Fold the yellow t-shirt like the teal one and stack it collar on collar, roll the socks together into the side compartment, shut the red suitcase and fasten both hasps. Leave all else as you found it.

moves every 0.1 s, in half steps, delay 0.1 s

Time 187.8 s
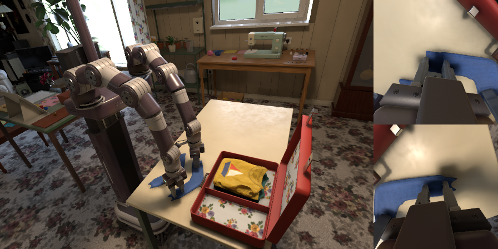C533 R470689405500600500419500441032e448566418 L495688448500600500494500400033e470574480

L497504501
R501502504500502500492 L498504499500500500492
R502502505 L496504499
R502504505500500500493 L499504497500500500493
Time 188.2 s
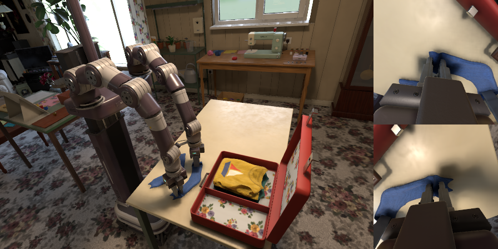C533 R471689406500600500418500442016e448567418 L495688448500600500494500400017e469574480

R502504505 L499502497
R502504505500500500497 L499502497499500502496
R502504505 L499504497
R502504505500500500497 L498504499500498500497
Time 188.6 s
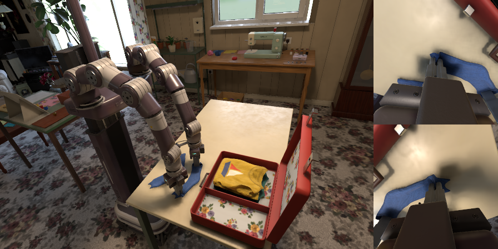C533 R472689406500600500419500442004e448567418 L495688447500600500494500400004e469575480

hold
R499502504 L497504501
hold
R497504503
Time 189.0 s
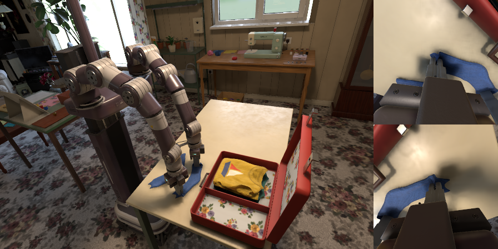C533 R472689406501600500418501442003e448567419 L495688446500600500494500400003e469575480

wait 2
R494488506499500502500 L494488506500502500500
R487474508 L489474507
R483464511 L485464507500502500500
R478462513 L481462510
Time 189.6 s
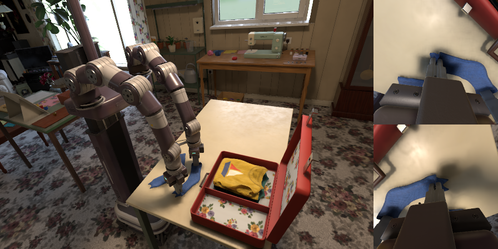C533 R471686407500600500418500442003e448564419 L494686447500600500494500400003e469572479

R477464515 L478464513
R476468515499502502500 L476468515501502503500
R473474516 L474474514
R470478517 L474478514500502500500
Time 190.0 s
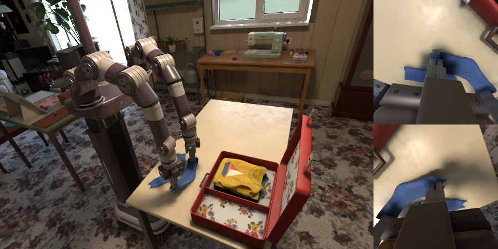C533 R467679409500600500418500443003e447555419 L489678449500600500493500400003e467562479

R468484518500502500500 L471484515
R467488520 L469488514500502500500
R467494520502502501500 L469494516
R467498520 L470498517
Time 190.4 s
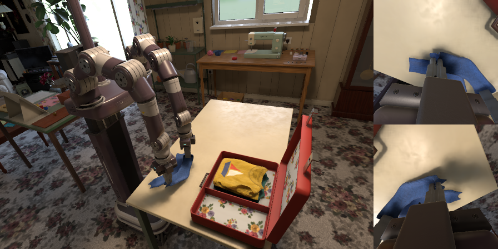C533 R460676413500600500417500444003e446550420 L483675452500600500491500400003e464556478

R468506518500502500500 L470506517500502500500
R469512516e489510507 L472510513e493502495
R470516517 L474516514
R473520516499502502500 L476522515499502502500
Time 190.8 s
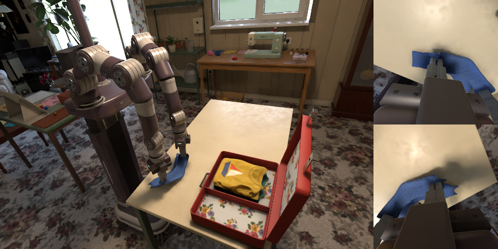C533 R454677416500600500417500445003e444551420 L478676454500600500490500400003e462555477

R476524515 L479526511
R478528513 L479530511500502500500
R483530511498502499500 L484530509
R486532510 L487530508
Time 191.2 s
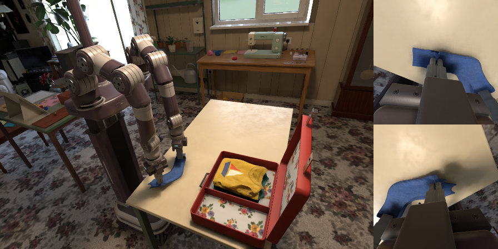C533 R448683419499600500416499445003e443557421 L472683456500600500489500401003e460561476

R492520505 L492520505
Re459512525
Re459506525
Re459506525
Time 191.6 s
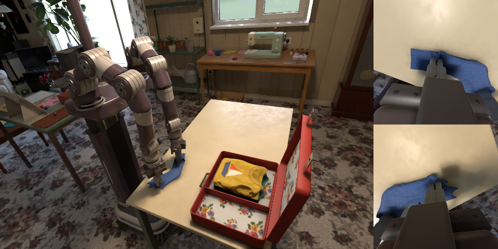C533 R447687419500600500416499446003e443560421 L471686457500600500489500401003e460563476

Re459506525
Re459506525
Re461506526
R501500504 L502500501
Re461506526
Re459506525
Re460504524
Re460504524
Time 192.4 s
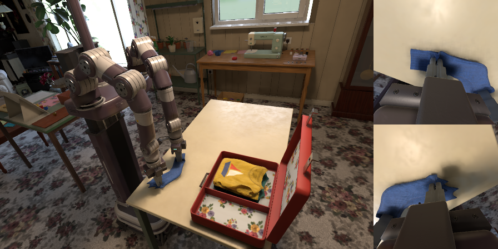C533 R447687420499600500416499446003e443560421 L472686457500600500489500401003e460563476

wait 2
R499496502500502500523 L499496502500502500523
R500494500 L499494504
R500492500500502500500 L497494503498500499500
R499490502 L497492501
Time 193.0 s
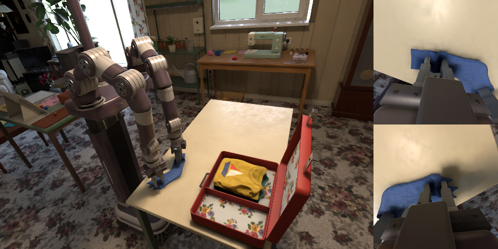C533 R447686419500600500415500447026e443559421 L471686457500600500488500401026e460562476

R499476502 L499478502
R497458501 L501464504
R498448499 L500458506
R498446499498498499500 L499458508
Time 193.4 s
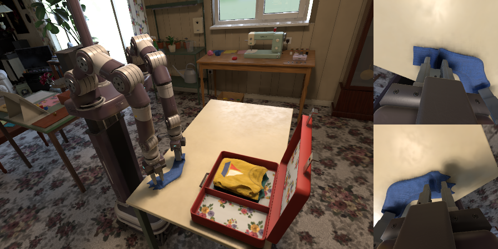C533 R447679419500600500415500447026e442552421 L471680457500600499489499401026e460556477

R496434492500496500500 L500456513
R495420485500494500500 L501454520
R494410481500494500500 L502452524
R493414483500492500500 L502454524
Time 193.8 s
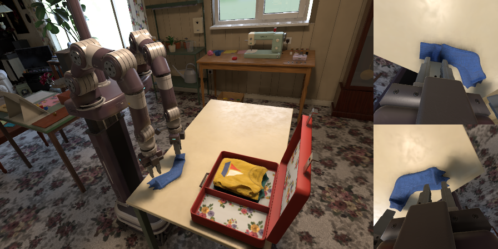C533 R446666417500600500417500444026e440541421 L472672460500600499489499401026e460550478

R495446490 L500470517
R497478497
Re521496489
Re521498489
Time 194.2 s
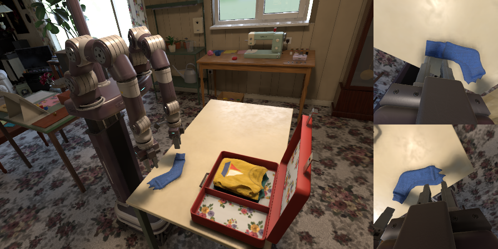C533 R446656415500600500418500442026e436530420 L472667463500600500489500401026e460543481

Re520498490
Re519498490
Re519496488
R497498501
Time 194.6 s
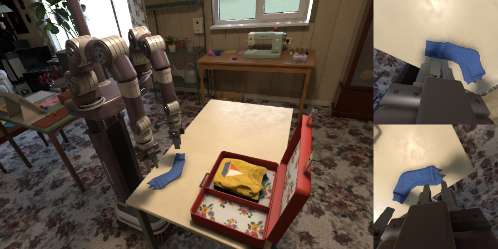C533 R446657415500600500418500442026e436530420 L472667463500600500489500401026e460543480

Re519498488
Re519498488
Re519498488
Re519498488
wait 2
L500500500500516500522
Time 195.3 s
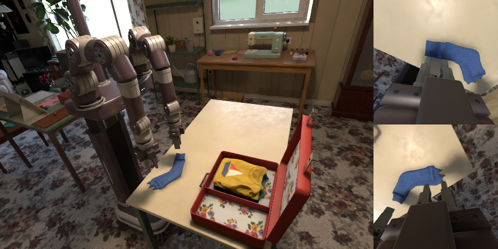C533 R446657415500600500418500442026e436530420 L472667463500600500489500401026e460543480

L500502500500530500500
L499502502500538500500
L499502502500538500500
L499504502500538500500
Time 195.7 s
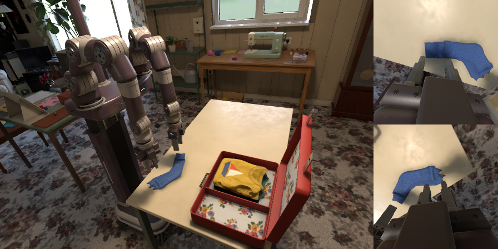C533 R446657415500600500418500442026e436530420 L472667462500600500465500406048e461544480

L497504501500538500500
L497504501500538500500
L499502502500538500500
L499502502500538500500
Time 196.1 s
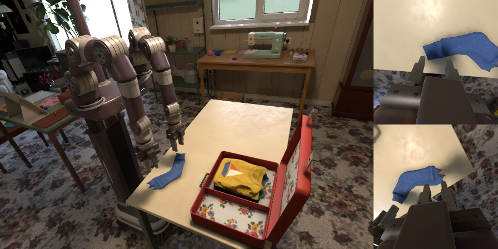C533 R446657415500600500418500442026e436530420 L472668462500600500443500418048e460545480

L500502500500538500500
L500502500500538500500
L500502500500538500500
L497504501500538500500
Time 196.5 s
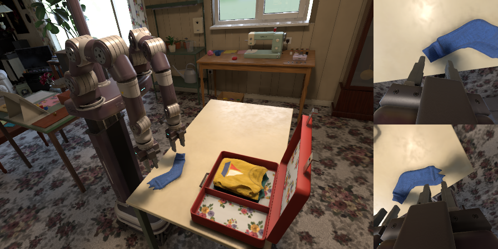C533 R446657415500600500418500442026e436530420 L472669462500600500421500439048e461546480

L497504501500538500500
L499502502500538500500
L499502502500538500500
L499502502500538500500
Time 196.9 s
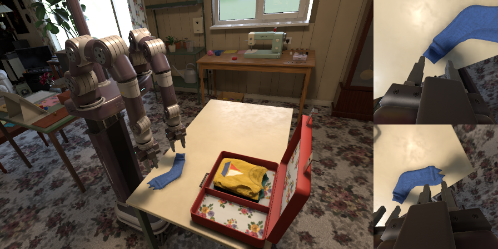C533 R446657415500600500418500442026e436530420 L472670462500600501407500463048e460547479

L499504502500538500500
L499502502498538499500
L497502501498538499500
L497502501500538500500
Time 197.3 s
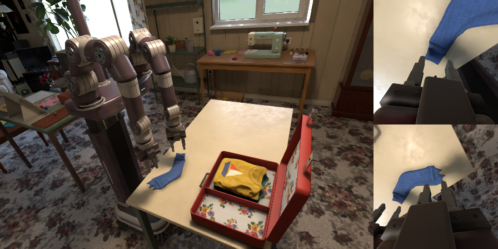C533 R446657415500600500418500442026e436530420 L472671462501600500400501491048e460547479

L500504500500538500500
L500504500499538502500
L500502500499538502500
L499502502500538500500
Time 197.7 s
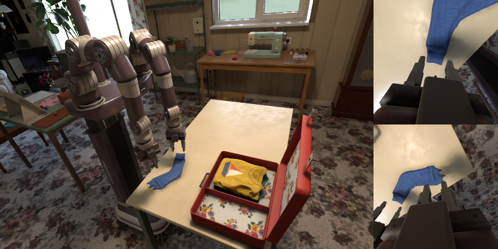C533 R446657415500600500418500442026e436530420 L472672461500600500401500515048e461548479

L499502502500538500500
L499502502500538500500
L500502500498538499500
L500502500498538499500
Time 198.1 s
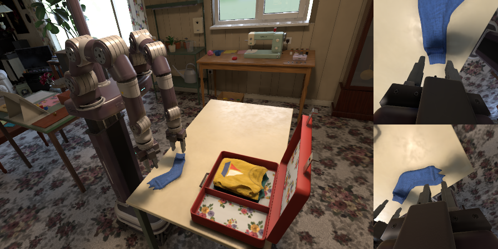C533 R446657415500600500418500442026e436530420 L472673461500600500411500545048e461549479

L499504502500538500500
L499502502500538500500
L497502501500538500500
L497502501500538500500
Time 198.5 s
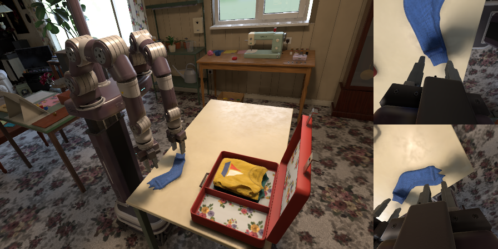C533 R446657415500600500418500442026e436530420 L472674461500600500427500568048e461550478

L500504500500538500500
L500504500500538500500
L499502502500538500500
L499502502500538500500
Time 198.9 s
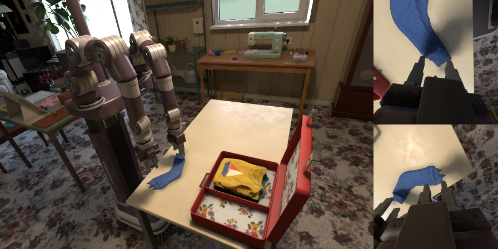C533 R446657415500600500418500442026e436530420 L472675461500600501445500584048e461551478

L499502502498538499500
L500502500497538501500
L497504501499536502500
L497512501500534500500
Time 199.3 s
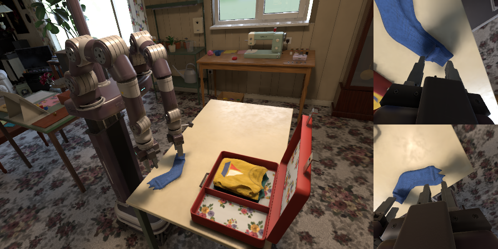C533 R446657415500600500418500442026e436530420 L472676460500600500473500596048e461552478

L498518499500534500500
L500522500500532500500
L500522500500532500500
L498522499498532499500
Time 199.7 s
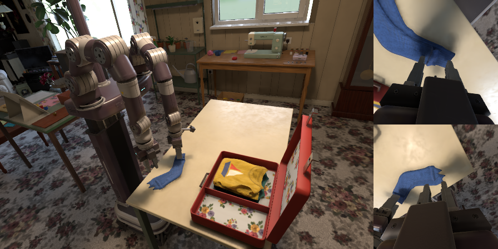C533 R446657415500600500418500442026e436530420 L472680460500600501497499600048e461557477

L498522499498528499500
L500518500500518500500
L499516502500508500500
L497514501496500501500
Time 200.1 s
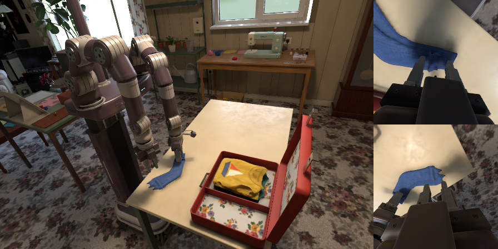C533 R446657415500600500418500442026e436530420 L472685459500600501512499599048e461561477

L497514501494498500500
L499508502494500500500
hold
hold
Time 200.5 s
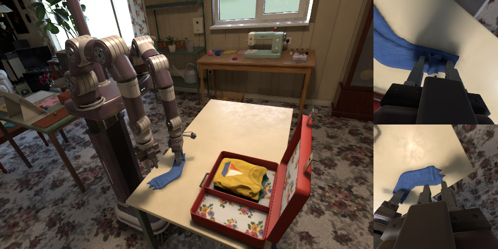C533 R446657415500600500418500442026e436530420 L472687459500600497511503599048e461563477

hold
hold
L499502502
L499504502
L499504502
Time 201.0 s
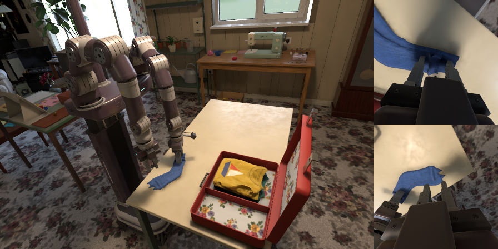C533 R446657415500600500418500442026e436530420 L472687459500600497511503599048e462563477

L499504502
L499504502
L499504502
hold
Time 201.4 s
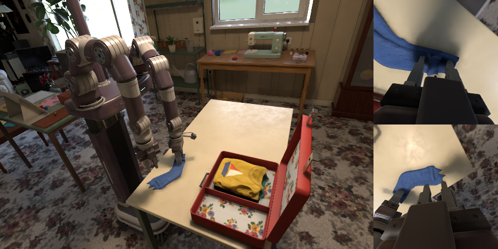C533 R446656415500600500418500442026e436530420 L472688459500600497511503599048e462564477

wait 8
L499506504
hold
hold
L499504504502500501492
hold
L499504504500500500492
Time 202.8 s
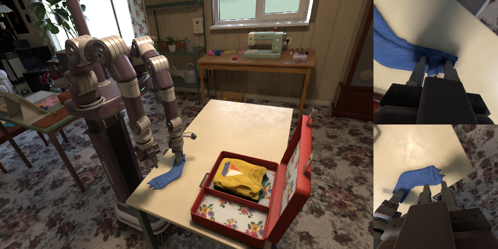C533 R446657415500600500418500442026e436530420 L472688459500600497511503599041e462564477

hold
L498504506500500500492
hold
L498504506502500501492
